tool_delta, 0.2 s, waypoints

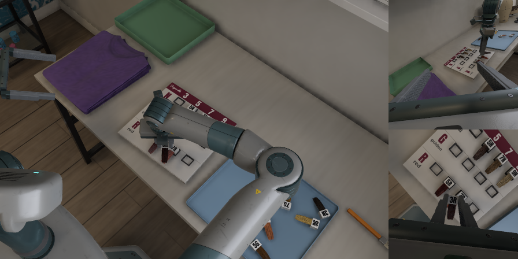R -77 1026 599, -1 98 22, 100 1 0, 27. L -419 845 725, 92 34 18, 14 14 -98, 128. Base. Camera 1103, 2 84 54, 100 -2 0

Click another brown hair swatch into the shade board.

R553455520488502550473 L500500500500500500500 B500500500
